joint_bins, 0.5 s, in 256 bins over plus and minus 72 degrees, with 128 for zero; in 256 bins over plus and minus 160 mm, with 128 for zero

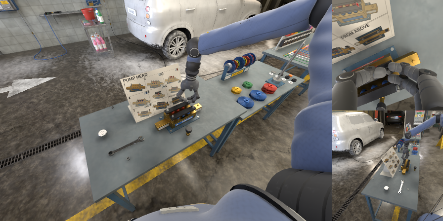R joints 116 45 -131 109 -64 10 -108, 726 -333 104, 0 0 -100, -22 -98 0, 3, tips 0 -15 158, 15 10 160, -15 11 161. Torso joints 719. Base. Head -15 46. Camera 134 -28 695, 67 -18 -72, -26 -97 0

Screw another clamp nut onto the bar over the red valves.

123 131 136 127 122 126 218 0 128 129 128 128 127 127 128 128 128 128 128 128 128 128 128
